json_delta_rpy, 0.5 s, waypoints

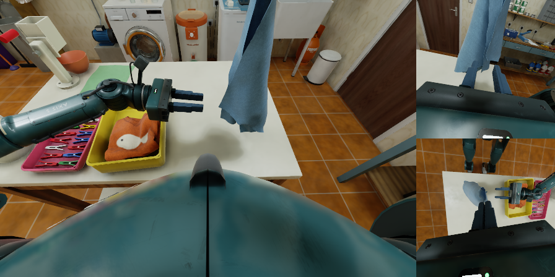R 441 -89 1329, -32 17 -93, -26 93 26, 2. L 414 24 1076, 2 -99 -13, -100 -2 0, 31. Base. Head 0 55. Camera 101 0 1356, 57 0 -82, 0 -100 0

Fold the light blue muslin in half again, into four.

{"right": {"position": {"x": 0.0, "y": -0.1, "z": 0.2}, "rotation": {"roll": 0.0, "pitch": 0.0, "yaw": 0.1}, "grip": 0.00}, "left": {"position": {"x": -10.1, "y": -42.8, "z": -3.3}, "rotation": {"roll": -0.8, "pitch": -0.1, "yaw": 0.0}}, "base": {"forward": 0.0, "left": -0.2, "turn_left": 0.0}, "head": {"pan": -0.1, "tilt": 0.0}}
